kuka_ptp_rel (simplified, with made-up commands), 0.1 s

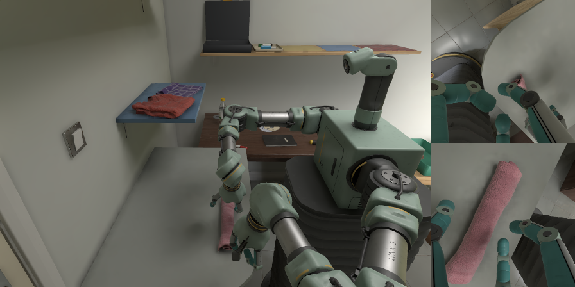R joints 93 3 -102 97 -127 123 50, 409 -22 879, -6 -38 -92, -100 0 6, 64, tips 0 -82 146, 17 9 147, -17 10 147. L joints 92 65 -87 139 -127 94 48, 392 234 939, 26 -17 -95, 97 4 25, 10, tips 0 0 146, 16 -10 108, -17 -10 108. Torso joints 321. Base. Camera 419 707 1543, 7 -88 -48, -100 -7 -2

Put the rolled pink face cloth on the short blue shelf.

R: PTP_REL {A1 -0.36, A2 -0.13, A3 -0.12, A4 0.00, A5 -0.19, A6 -0.19, A7 0.31}
R: GRIP(64.2)
